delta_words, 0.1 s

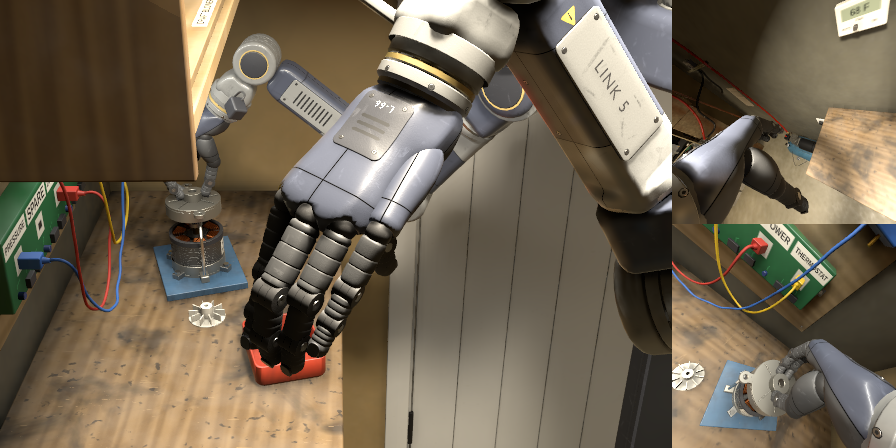R -230 666 1324, 1 100 0, -100 1 -3, 23, tips 15 27 124, 24 66 125, 6 66 125, -10 42 56, -22 42 51. L -7 325 497, -7 100 6, 66 1 75, 96, tips 15 12 123, 21 -106 124, 4 -106 125, -13 -107 122, -28 -104 102. Base. Camera 1678, 0 48 88, 100 0 0

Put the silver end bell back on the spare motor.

R down 14 near 1 tipaway 0 close 15t503526491i498487496m499486495r499500501l500500500 L right 0 tipaway 0 B500500500
